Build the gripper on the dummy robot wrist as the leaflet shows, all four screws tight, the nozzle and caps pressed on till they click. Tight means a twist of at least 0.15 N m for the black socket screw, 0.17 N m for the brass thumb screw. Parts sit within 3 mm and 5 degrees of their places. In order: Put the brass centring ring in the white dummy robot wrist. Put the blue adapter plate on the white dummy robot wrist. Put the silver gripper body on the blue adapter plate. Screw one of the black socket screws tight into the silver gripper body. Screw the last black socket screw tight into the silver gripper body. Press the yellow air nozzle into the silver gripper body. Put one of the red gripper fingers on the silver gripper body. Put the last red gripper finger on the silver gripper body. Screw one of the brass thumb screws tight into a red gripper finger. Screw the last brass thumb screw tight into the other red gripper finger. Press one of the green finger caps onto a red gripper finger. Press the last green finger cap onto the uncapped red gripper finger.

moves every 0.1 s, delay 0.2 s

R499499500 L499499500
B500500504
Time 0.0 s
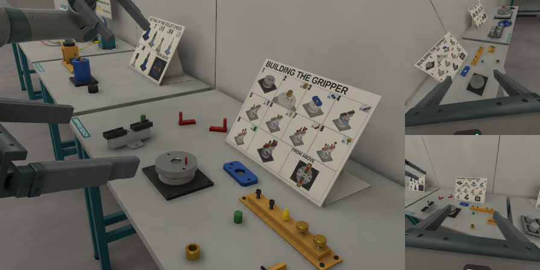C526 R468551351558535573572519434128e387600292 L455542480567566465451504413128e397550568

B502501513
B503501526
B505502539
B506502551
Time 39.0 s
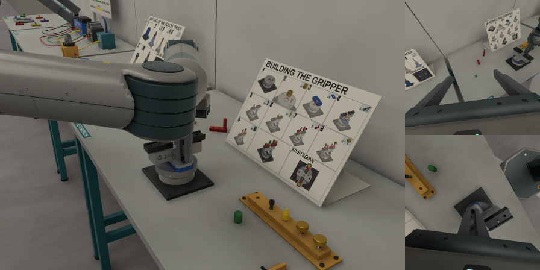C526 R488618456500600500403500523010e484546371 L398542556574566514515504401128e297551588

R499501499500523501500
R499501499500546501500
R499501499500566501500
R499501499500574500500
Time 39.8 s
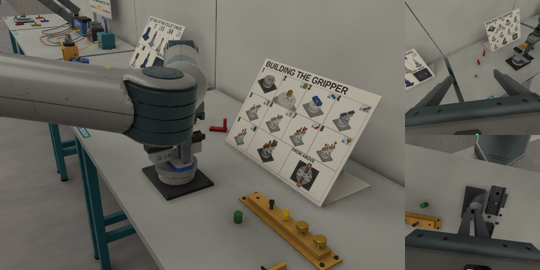C526 R488618456500600500455500589010e484548371 L398542556574566514515504401128e297551588

R499501499501578500500
R500501499500578501500
R500501499500578501500e499507500
R500501499500578500500
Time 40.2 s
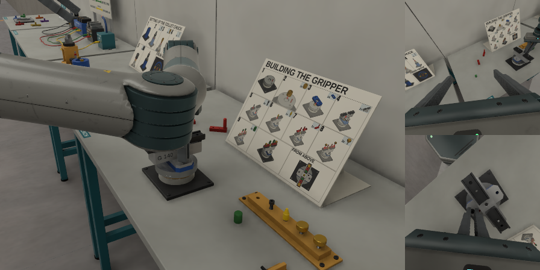C526 R488618456500600500536500593010e484550371 L398542556574566514516504401128e297550588

R500501499500578500500
R500501499500578500500
R500501499500578500500
R500501499500578500500
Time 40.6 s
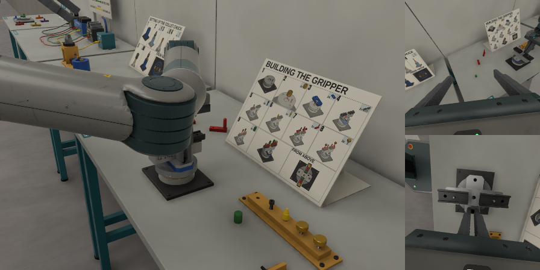C526 R488618456500600500593500536010e483552371 L397542556574566514515504401128e297550588

R499501499500578500500e499506501
R499501498500578500500
R499501498500578500500
R499501498500578500500
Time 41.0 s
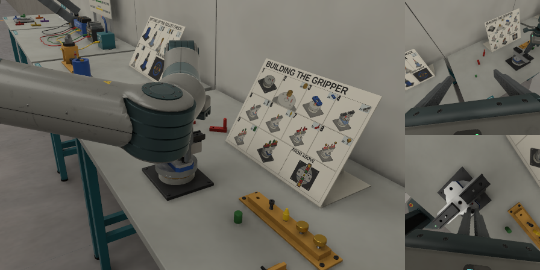C526 R488618456500600500589500455010e483554371 L398542556574566514515504401128e297550588

R499501498500579500500
R499501499500579500500
R499501499500578500500
R499501499500578500500
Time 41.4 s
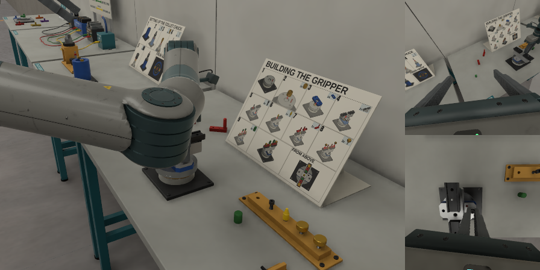C526 R488618456500600500527500404010e483556371 L398542556574566514515504401128e297550588

R499501499500578500500e498510501
R499501499500577501500
R499501499500572501500
R499501499500564501514
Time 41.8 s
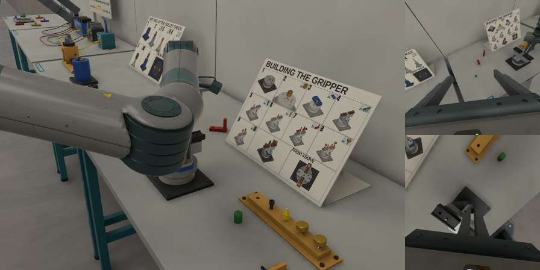C526 R488618456500600500446500416010e482560371 L398542556574566514515504401128e297550588

R499501499500545500506
hold
hold
R499499499500499500500
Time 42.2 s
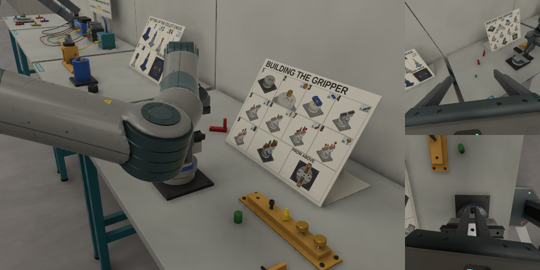C526 R488619456500600500406500465016e481563372 L398542556574566514515504401128e297550588

R499499499500478500500
R499499499500455500500
R500499499500436500500
R500499499500427500500
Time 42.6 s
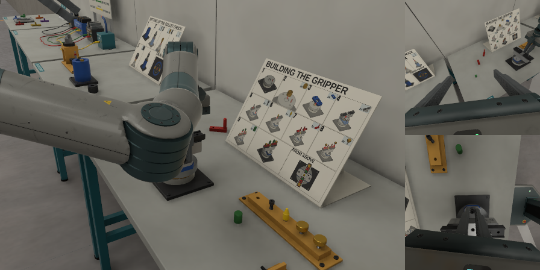C526 R488619456500600500409500459016e481563372 L398542556574566514515504401128e297550588

R500498499500424500500
R500498499501423500500e503487499
R499499499501423500500
R499499498501422500500
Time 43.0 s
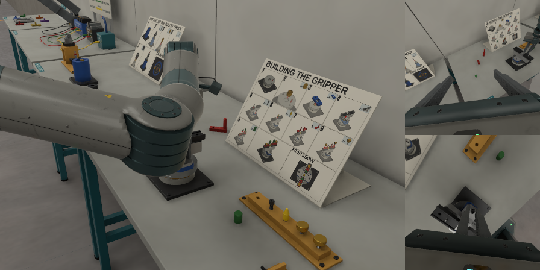C526 R488619456500600500462500407016e482560372 L398542556574566514515504401128e297550588

R499499498500422500500
R500499498500422500500
R500499499500423500500
R500499499501423500500
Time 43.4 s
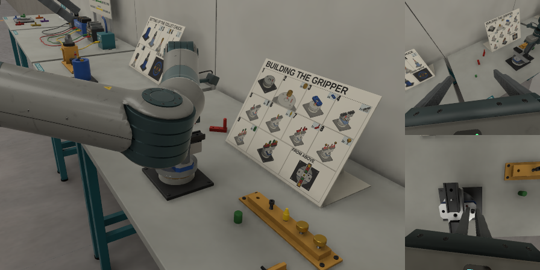C526 R488619456500600500544500410016e483557371 L398542556574566514515504401128e297550588

R499499499501423500500
R499499499500423500500
R500498499500423500500
R500498499500423500500
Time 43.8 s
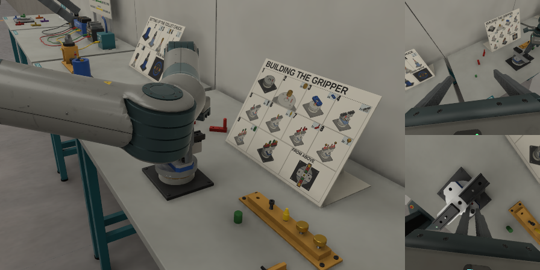C526 R488619456500600500596500472016e483554371 L398542556574566514515504401128e297550588

R500499499500422500500e502490502
R499499499501422500500
R499499499501422500500
R499499499500423500500
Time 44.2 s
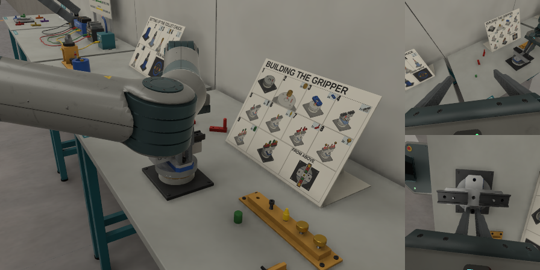C526 R488619456500600500585500552016e483552371 L398542556574566514515504401128e297550588

R500499499500423500500
R500499499500423500500
R500499499500423500500
R499499499500423500500
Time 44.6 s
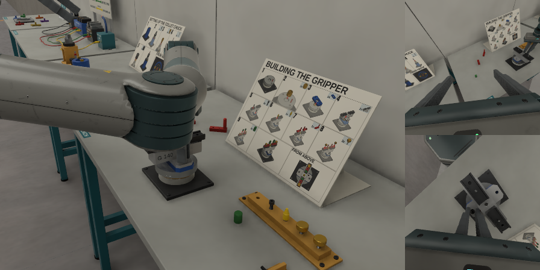C526 R488619456500600500518500598016e484550371 L398542556574566514515504401128e297551588

R499499499500423500500
R499499499500423500500e501492503
R500499499500428500500
R500499499501437500500
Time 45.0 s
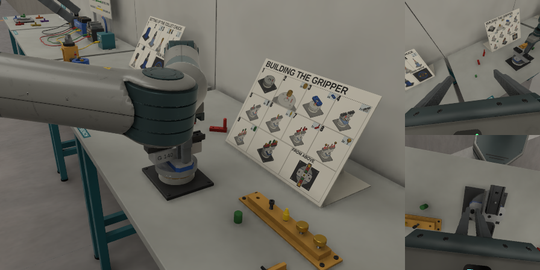C526 R488618456500600500439500580016e484548371 L398542556574566514515504401128e297551588

R500499499501456500500
hold
R499499499500490500500
R499499499500497500484
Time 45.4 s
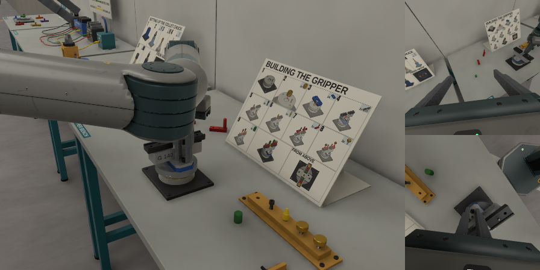C526 R488618456500600500404499527016e484546371 L398542556574566514515504401128e297550588

hold
hold
hold
hold
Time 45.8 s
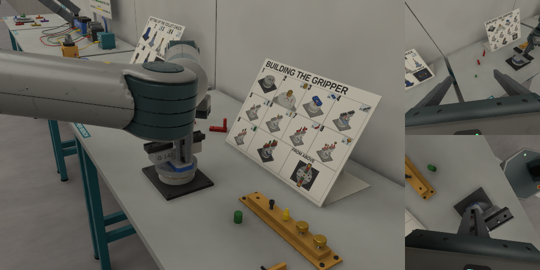C526 R488618456500600500403499523011e484546371 L398542556574566514515504401128e297550588

hold
R499500499500523500500
R499500499500546500500
R499500499500566500500
R499500499500574500500
R499500499500576500500
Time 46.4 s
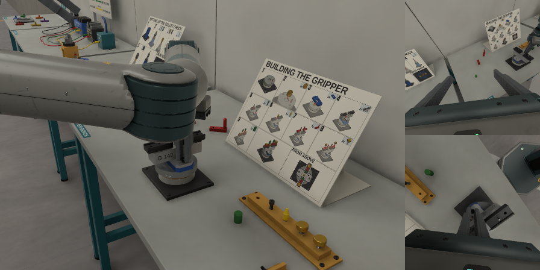C526 R488618456500600500408500539011e484547371 L398542556574566514515504401128e297550588

R499500499500577500500
R499500499500577500500e500503502
R499500499500578501500
R499500499500578501500
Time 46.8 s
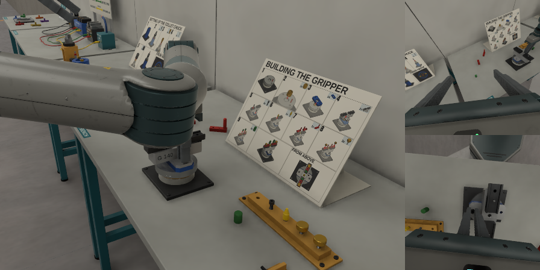C526 R488618456500600500464500593011e484549371 L398542556574566514515504401128e297550588

R499500499500578501500
R499500499500577500500
R499500499500577500500
R499500499500577500500
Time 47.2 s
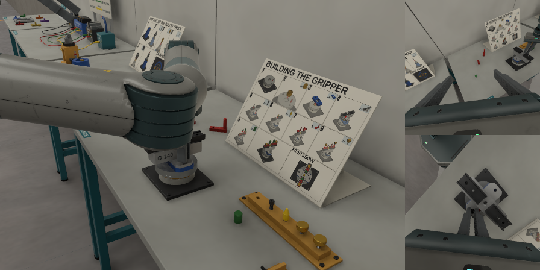C526 R488619456500600500546500589010e484550371 L398542556574566514515504401128e297551588

R499500499500577500500
R499500499500577500500
R499500499500578500500
R499500499500578500500
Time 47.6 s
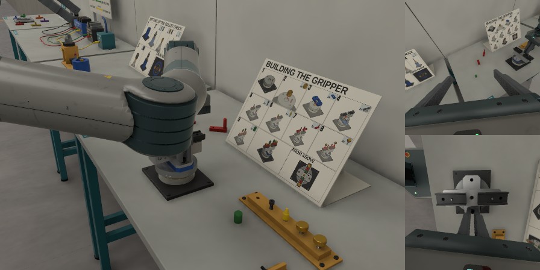C526 R488619456500600500597500526010e483552371 L398542556574566514515504401128e297551588

R499500499500578500500
R499500499500577500500e499505502
R499500499500577500500
R499500499500577500500
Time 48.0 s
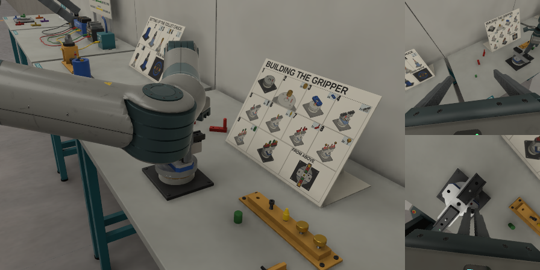C526 R488619456500600500584500445010e483555371 L398542556574566514515504401128e297551588

R499500499500577500500
R499500499500578501500
R499500499500578501500
R499500499500578500500
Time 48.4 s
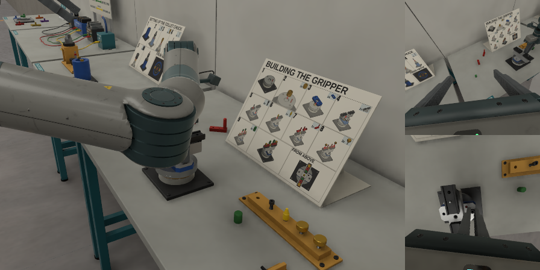C526 R488619456500600500516500401010e483557371 L398542556574566514515504401128e297550588

R499500499500576500500
R499500499500571500500
R499500499500563500515
R499500499500544500506
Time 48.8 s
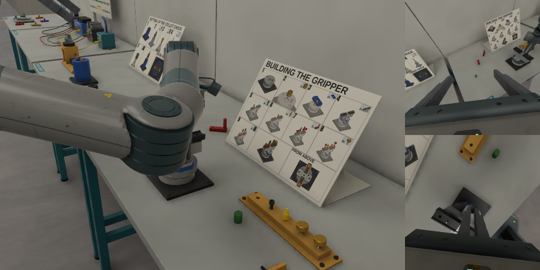C526 R488619456500600500437500422010e482560371 L398542556574566514515504401128e297550588

R500499499500521500500
R500499499500487500500
R500499499500457500500
R499499499500436500500e503488500
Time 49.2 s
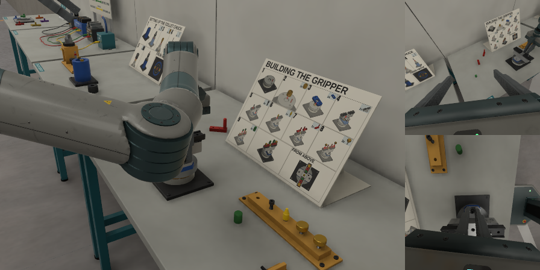C526 R488619456500600500406500467016e481563372 L398542556574566514516504401128e297550588

R499499499500427500500
R500499499501424500500
R499499499501423500500
R500499499501423500500
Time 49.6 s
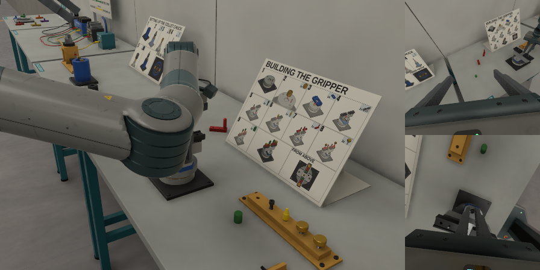C526 R488619456500600500436500423016e482560372 L398542556574566514516504401128e297550588

R500499499500423500500
R500499499500423500500
R500499499500423500500
R499499499501422500500
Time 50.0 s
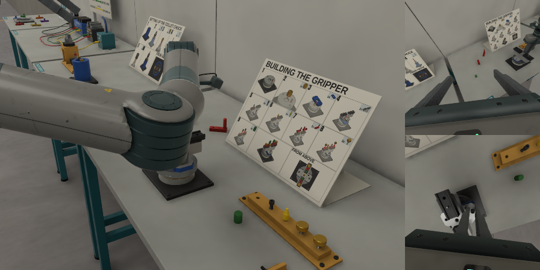C526 R488619456500600500514500401016e482557371 L398542556574566514515504401128e297550588

R499499498501422500500
R499499498501423500500
R500499498500423500500e502489501
R500499499500423500500
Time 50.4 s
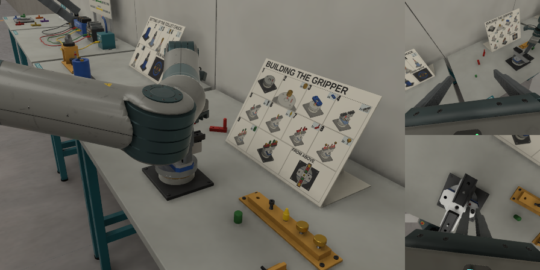C526 R488619456500600500583500444016e483555371 L398542556574566514515504401128e297550588

R500499500500423500500
R499499499500422500500
R499499499501422500500
R499499499501422500500
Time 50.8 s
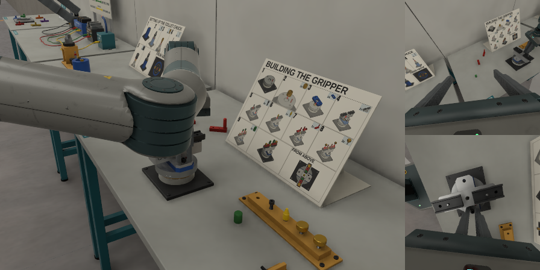C526 R488619456500600500597500523016e483552371 L398542556574566514516504401128e297550588

R499499499501423500500
R500499499500423500500
R500499499500423500500
R500499499500423500500
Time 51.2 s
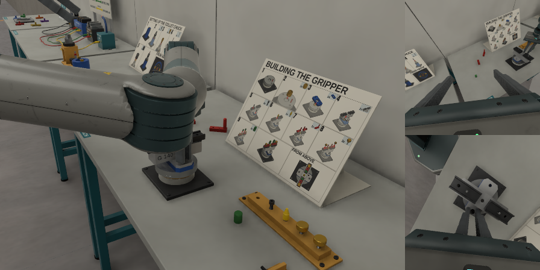C526 R488619456500600500547500588016e484550371 L398542556574566514515504401128e297550588

R499499499500423500500
R499499499500423500500e501493501
R499499499500423500500
R499499499501428500500
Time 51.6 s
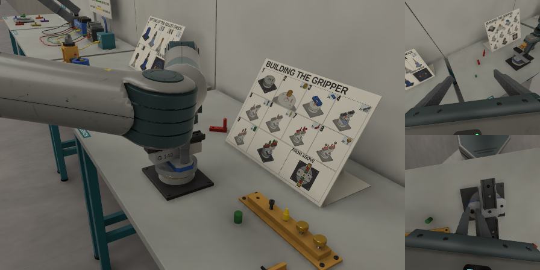C526 R488619456500600500467500594016e484549371 L398542556574566514516504401128e297550588

R500499499501437500500
R500499499501456500500
R500499499500475499500
hold
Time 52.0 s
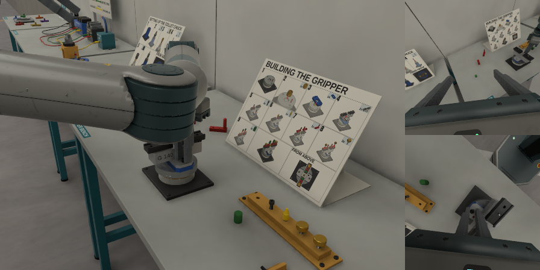C526 R488619456499600500410499543016e484547371 L398542556574566514515504401128e297550588

R499499499500497499484
hold
hold
hold
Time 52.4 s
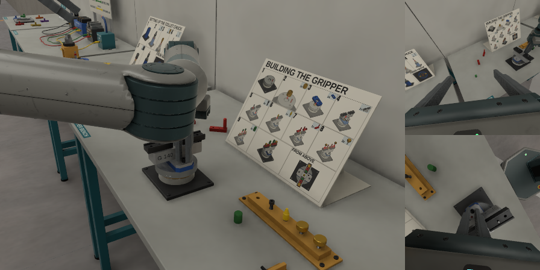C526 R488619456500600500403500522011e484547371 L398542556574566514515504401128e297550588

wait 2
R499500498500523501500
R499500498500546501500
R499500498500567501500e500502503
R499500498500574500500
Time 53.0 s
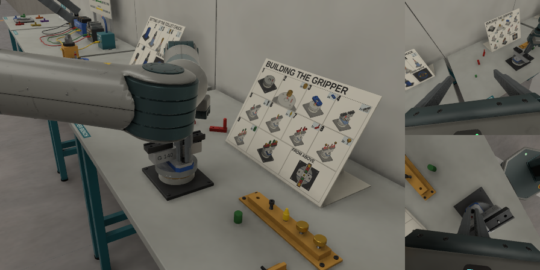C526 R488619456500600500403500526010e484547371 L398542556574566514515504401128e297550588

R499500499500577500500
R499500499500577501500
R499500499500577501500
R499500499500577501500
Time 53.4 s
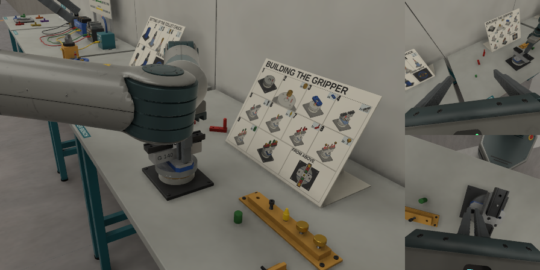C526 R488619456500600500446500584010e484547371 L398542556574566514516504401128e297550588

R499500499500577500500
R499500499500578500500
R499500499500578500500
R499500499500578500500
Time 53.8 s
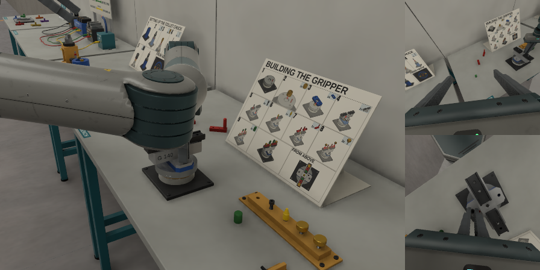C526 R488619456500600500526500597010e484550371 L398542556574566514515504401128e297550588

R499500499500577500500
R499500499500577500500e499506501
R499500499500577500500
R499500499500577500500
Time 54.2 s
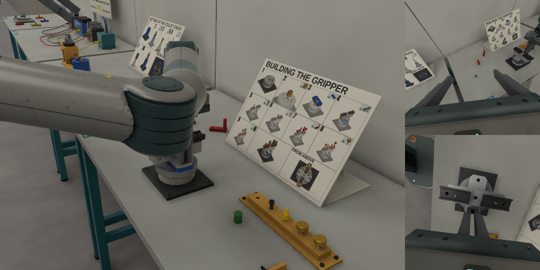C526 R488619456500600500589500545010e483552371 L398542556574566514515504401128e297550588

R499500499500578500500
R499500499500578500500
R499500499500578500500
R499500499500577500500
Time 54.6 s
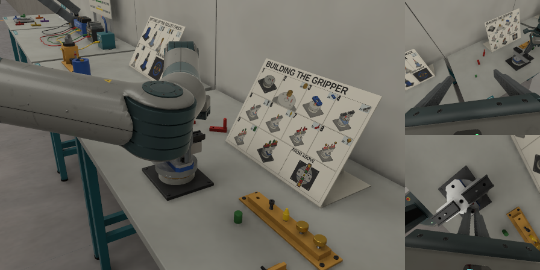C526 R488619456500600500593500464010e483554371 L398542556574566514515504401128e297550588

R500500499500577500500e499507501
R500500499500577500500
R500500499500577500500
R500500499500578500500
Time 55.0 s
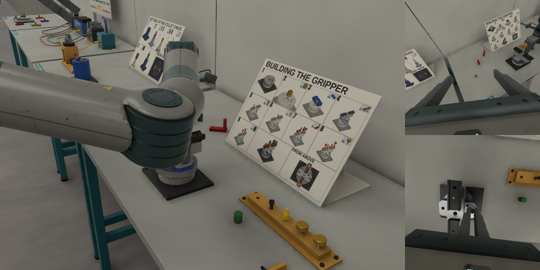C526 R488619456500600500536500407010e483557371 L398542556574566514515504401128e297550588

R500500499500578500500
R500500499500578500500
R500500499500577500500
R500500499500573500514
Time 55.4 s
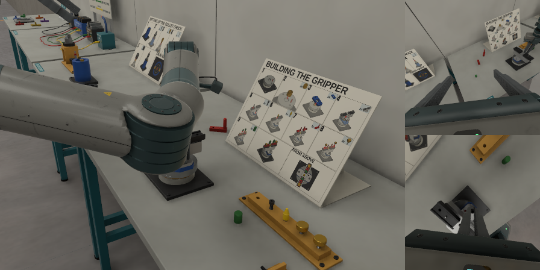C526 R488619456500600500455500411010e482560371 L397542556574566514515504401128e297550588

R499500499500553500506
R499500499500531500500
hold
hold
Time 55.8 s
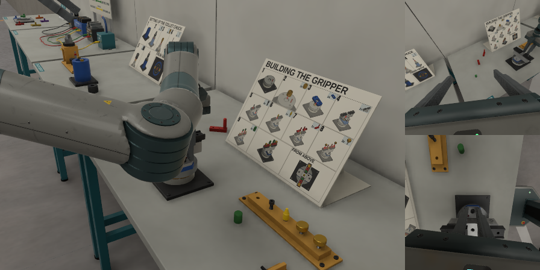C526 R488619456500600500405500469024e481563372 L398542556574566514515504401128e297550588

hold
hold
hold
R500499499500496500500
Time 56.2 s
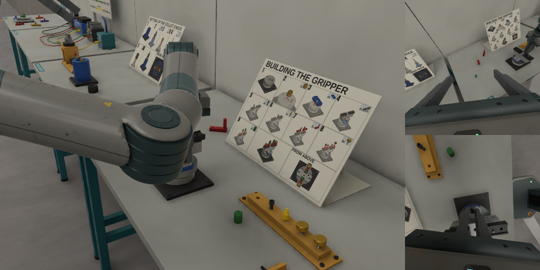C526 R488619456500600500402500479016e481564372 L398542556574566514515504401128e297550588

R500499499500477500500e502492501
R500499499500454500500
R500499498500436500500
R499499498500427500500
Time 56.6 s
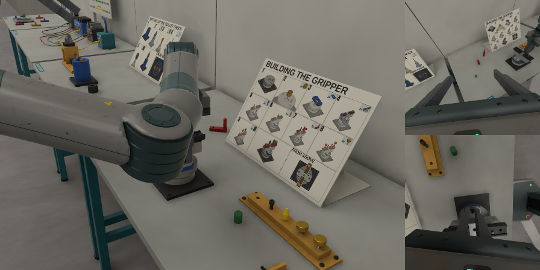C526 R488619456500600500405500469016e481563372 L398542556574566514515504401128e297550588

R499499499501424500500
R499499499501423500500
R500499499501423500500
R500499499500423500500
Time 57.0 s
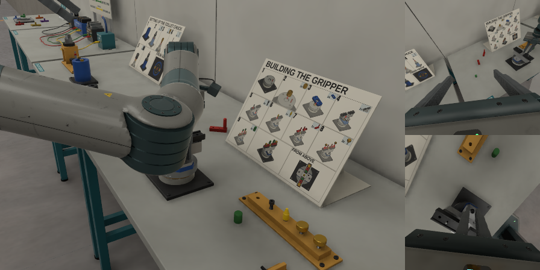C526 R488619456500600500454500411016e482560371 L398542556574566514515504401128e297550588

R500499499500423500500
R499499499500422500500
R499499499501422500500
R500499498501422500500
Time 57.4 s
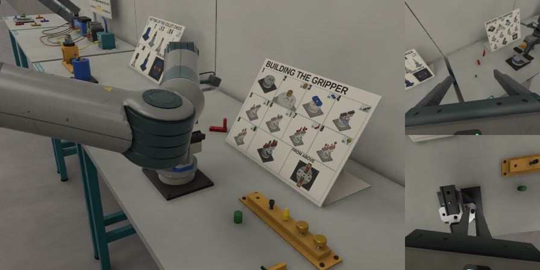C526 R488619456500600500534500406016e483557371 L398542556574566514516504401128e297550588

R500499498501423500500e502489500
R500499498500423500500
R499499499500423500500
R499499500501423500500
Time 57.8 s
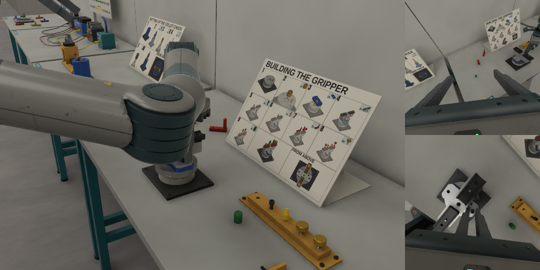C526 R488619456500600500593500463016e483555371 L398542556574566514515504401128e297550588

R499499499501423500500
R500499499501423500500
R500499498500422500500
R500499499500422500500
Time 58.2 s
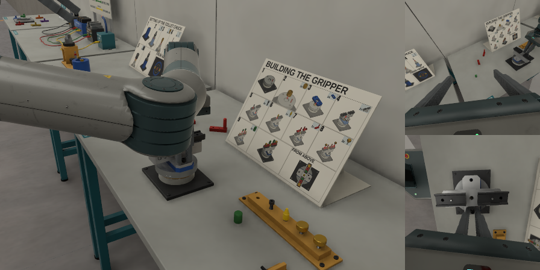C526 R488619456500600500590500544016e483552371 L398542556574566514515504401128e297550588

R499499499500422500500
R499499499500423500500
R499499499500423500500
R500499499500423500500e501493501
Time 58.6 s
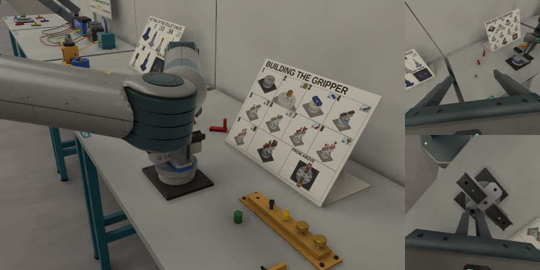C526 R488619456500600500527500596016e484550371 L398542556574566514515504401128e297550588

R500499499501423500500
R500499499501423500500
R499500499500423500500
R499499499500427499500
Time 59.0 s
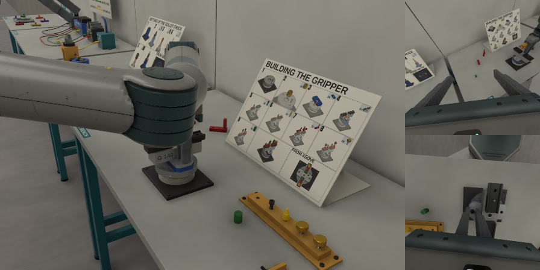C526 R488619456500600500447500585016e484548371 L398542556574566514515504401128e297550588

R499499499500446499500
hold
R500499499500487500500
R500499499500496500484
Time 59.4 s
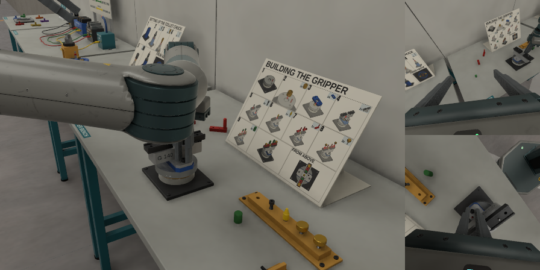C526 R488619456500600500404500529016e484547371 L398542556574566514515504401128e297550588

hold
hold
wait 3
R499500499500523500500
R499500499500546500500e500501501
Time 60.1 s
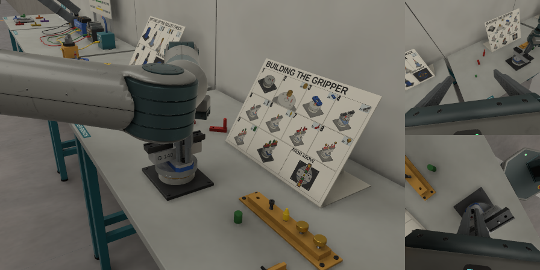C526 R488619456500600500403500522011e484547371 L398542556574566514515504401128e297550588

R499500499500566500500
R499500499500574500500
R499500499500576500500
R499500499500577500500
